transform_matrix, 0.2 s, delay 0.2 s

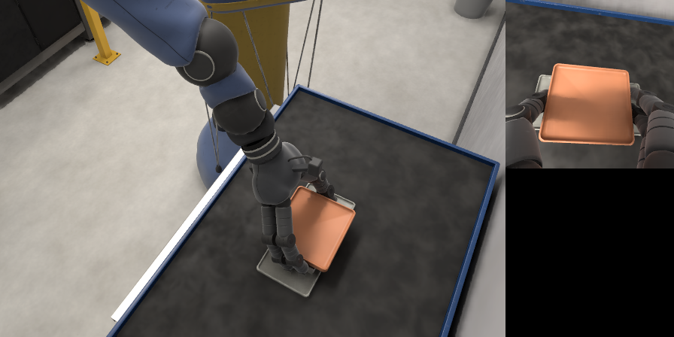R 862 -124 29, 42 37 -83, 72 -70 5, 131, tips 0 -78 177, 15 76 179, -15 75 179. Camera 1174 -307 697, -57 14 -81, 25 97 -1
matrix: 0.557 0.717 0.420 0.862 0.616 -0.695 0.370 -0.124 0.557 0.053 -0.829 0.029; gripper: 0.131; thumb: 0.000 -0.078 0.177; index: 0.015 0.076 0.179; middle: -0.015 0.075 0.179

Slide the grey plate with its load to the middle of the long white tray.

matrix: 0.557 0.717 0.419 0.861 0.616 -0.695 0.371 -0.125 0.557 0.052 -0.829 0.046; gripper: 0.150; thumb: 0.000 -0.088 0.176; index: 0.015 0.084 0.179; middle: -0.015 0.085 0.179
